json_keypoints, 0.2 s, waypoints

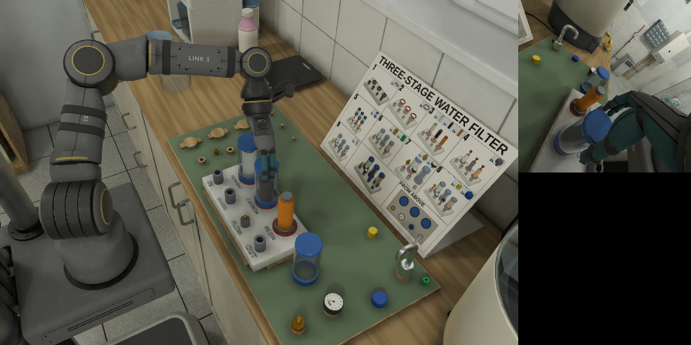R 444 1 164, 0 0 -100, -36 -93 0, 71, tips 12 -2 105, 18 81 105, 3 81 105. Base. Camera 133 -571 822, 32 61 -72, 89 -46 -1
{"arm": {"points": [444.1, 0.6, 284.3, 460.3, 43.3, 164.4, 427.8, -41.2, 164.1], "thumb": [11.9, -2.5, 104.8], "index": [18.0, 80.8, 105.0], "middle": [3.4, 80.6, 105.1]}, "base": [0.0, 0.0, 0.000]}

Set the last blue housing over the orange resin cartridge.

{"arm": {"points": [444.2, 1.0, 318.9, 459.8, 43.3, 198.8, 427.6, -41.7, 199.1], "thumb": [12.0, -2.3, 104.9], "index": [18.5, 80.4, 104.8], "middle": [3.5, 81.4, 105.0]}, "base": [0.6, -0.9, -0.001]}
